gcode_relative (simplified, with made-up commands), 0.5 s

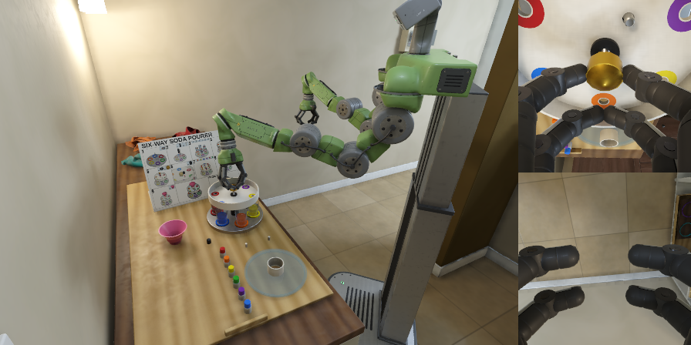R 495 -480 193, 0 0 -100, 75 66 0, 34, tips 19 -25 130, 18 25 130, -18 24 130, -18 -25 130. L 592 280 165, -21 21 -95, -70 -71 0, 24, tips 19 19 146, 18 -20 147, -18 -7 142, -18 6 142. Base. Camera 139 1122 719, 34 -82 -46, -93 -38 -1

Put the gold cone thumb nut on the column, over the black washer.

T1 G91 G1 X0.0 Y0.0 Z0.0 A0.0 B0.0 C0.0 S34.2
T2 G91 G1 X-0.7 Y0.3 Z-11.7 A2.2 B1.6 C0.0 S9.2
